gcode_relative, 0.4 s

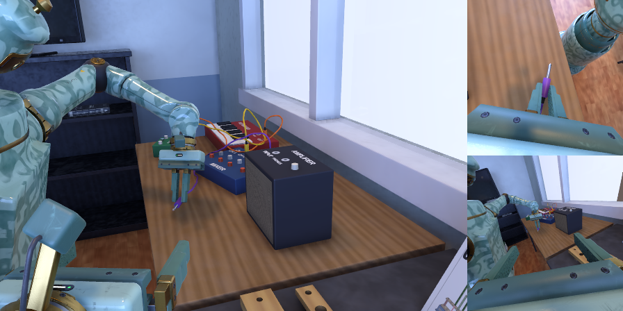R 323 -298 262, 37 92 -14, 93 -37 0, 110. L 441 254 62, -20 -41 -89, -90 44 0, 13. Base. Camera 350 -649 471, 24 92 -32, 96 -27 -5

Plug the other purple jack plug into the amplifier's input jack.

T2 G91 G1 X-4.0 Y29.8 Z59.3 A1.2 B-3.0 C-2.3 S0.0
